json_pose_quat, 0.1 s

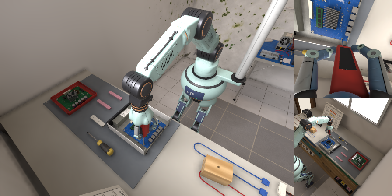R 601 -19 154, 1 3 -100, 26 96 3, 42, tips 0 -26 145, 28 15 146, -23 16 145. Base. Camera 848 213 703, -54 -44 -72, -61 79 -3
{"arm": {"position": [0.601, -0.019, 0.154], "rotation": [0.001, 0.132, 0.991, 0.017], "gripper": 0.042, "thumb": [0.000, -0.026, 0.145], "index": [0.028, 0.015, 0.146], "middle": [-0.023, 0.016, 0.145]}, "base": [0.000, 0.000, 0.000]}

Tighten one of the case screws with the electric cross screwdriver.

{"arm": {"position": [0.601, -0.019, 0.148], "rotation": [-0.001, 0.134, 0.991, 0.016], "gripper": 0.027, "thumb": [0.001, -0.008, 0.137], "index": [-0.002, 0.001, 0.131], "middle": [-0.001, 0.004, 0.134]}}
